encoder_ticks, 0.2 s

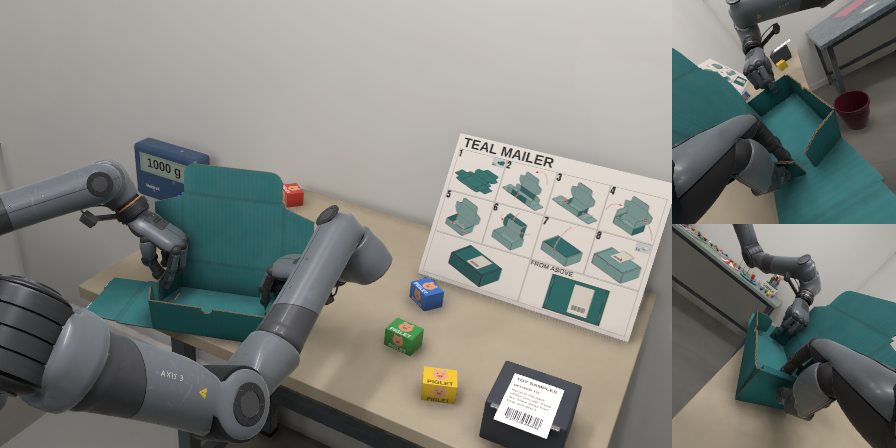R joints 37 26 -3 73 81 -94 -69, 616 -181 51, 1 30 -96, 5 95 30, 0, tips 16 43 120, 25 59 123, 6 45 64, -14 43 56. L joints 39 34 -35 95 71 -71 -26, 586 48 38, -4 -7 -100, -33 94 -5, 0, tips 10 -38 122, 23 -47 124, 6 -45 63, -14 -43 57. Torso joints 623. Base. Camera -275 -765 801, 78 41 -48, 49 -87 5
2471,2344,2018,2883,2968,974,1269,0,16,43,120,25,59,123,6,45,64,-14,43,56,2488,2430,1653,3124,2856,1246,1750,0,10,-38,122,23,-47,124,6,-45,63,-14,-43,57,623,0,0,2048

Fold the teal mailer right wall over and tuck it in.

2479,2341,2017,2865,2970,976,1260,0,23,69,105,23,31,107,6,45,64,-13,43,56,2489,2420,1649,3087,2874,1243,1733,0,21,-74,103,20,-14,100,6,-45,63,-13,-43,56,622,0,0,2048
